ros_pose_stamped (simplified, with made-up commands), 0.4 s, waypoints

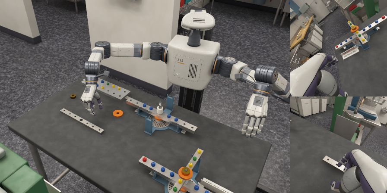R 623 -330 79, 1 35 -94, 100 -5 -1, 27, tips 15 18 124, 15 76 126, 6 44 74, -10 40 66, -22 39 59. L 557 383 212, 0 0 -100, -100 0 0, 96, tips 15 12 123, 21 -106 124, 4 -106 125, -13 -107 122, -28 -104 102. Base. Camera 1465 308 971, -73 -32 -61, -41 91 2
right_pose: {position: {x: 0.6226, y: -0.3301, z: 0.0786}, orientation: {x: -0.715, y: -0.676, z: -0.124, w: 0.128}}
right_gripper: {position: 0.0272}
right_thumb: {thumb_x: 0.0153, thumb_y: 0.0178, thumb_z: 0.1242}
right_index: {index_x: 0.0150, index_y: 0.0763, index_z: 0.1255}
right_middle: {middle_x: 0.0063, middle_y: 0.0436, middle_z: 0.0738}
right_ring: {ring_x: -0.0098, ring_y: 0.0405, ring_z: 0.0660}
right_little: {little_x: -0.0216, little_y: 0.0392, little_z: 0.0594}
left_pose: {position: {x: 0.5573, y: 0.3830, z: 0.2121}, orientation: {x: 0.707, y: -0.707, z: 0.000, w: 0.000}}
left_gripper: {position: 0.0960}
left_thumb: {thumb_x: 0.0151, thumb_y: 0.0120, thumb_z: 0.1231}
left_index: {index_x: 0.0211, index_y: -0.1057, index_z: 0.1242}
left_middle: {middle_x: 0.0040, middle_y: -0.1062, middle_z: 0.1253}
left_ring: {ring_x: -0.0125, ring_y: -0.1069, ring_z: 0.1215}
left_little: {little_x: -0.0281, little_y: -0.1044, little_z: 0.1022}
base: {forward: 0.0000, left: 0.0000, turn_left: 0.000}

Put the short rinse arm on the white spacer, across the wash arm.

right_pose: {position: {x: 0.6610, y: -0.4076, z: 0.0402}, orientation: {x: -0.753, y: -0.639, z: -0.120, w: 0.101}}
right_gripper: {position: 0.0274}
right_thumb: {thumb_x: 0.0154, thumb_y: 0.0179, thumb_z: 0.1242}
right_index: {index_x: 0.0150, index_y: 0.0766, index_z: 0.1255}
right_middle: {middle_x: 0.0063, middle_y: 0.0436, middle_z: 0.0731}
right_ring: {ring_x: -0.0099, ring_y: 0.0402, ring_z: 0.0653}
right_little: {little_x: -0.0214, little_y: 0.0392, little_z: 0.0591}
left_pose: {position: {x: 0.5576, y: 0.3829, z: 0.2121}, orientation: {x: 0.707, y: -0.707, z: 0.000, w: 0.000}}
base: {forward: 0.0000, left: 0.0001, turn_left: 0.000}
